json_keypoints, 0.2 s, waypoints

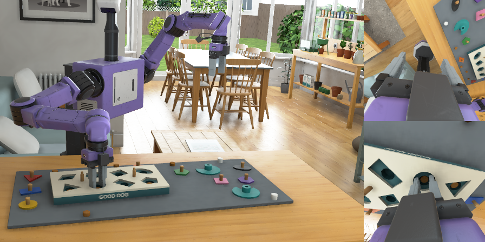R 391 -555 52, 0 -1 -100, -36 -93 1, 25. L 530 94 367, 0 0 -100, 0 -100 0, 94. Base. Camera 1237 -1674 658, -42 87 -26, 89 45 5
{"right": {"points": [391.0, -553.4, 171.7, 399.7, -533.5, 51.5, 383.2, -575.8, 51.9]}, "left": {"points": [530.2, 94.3, 487.0, 530.3, 37.4, 367.0, 530.2, 151.4, 367.0]}, "base": [0.0, 0.0, 0.000]}

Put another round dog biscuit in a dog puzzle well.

{"right": {"points": [391.2, -553.7, 186.4, 399.5, -533.0, 66.3, 383.1, -575.3, 66.4]}, "left": {"points": [530.7, 94.8, 487.2, 530.8, 37.7, 367.3, 530.7, 151.7, 367.2]}}
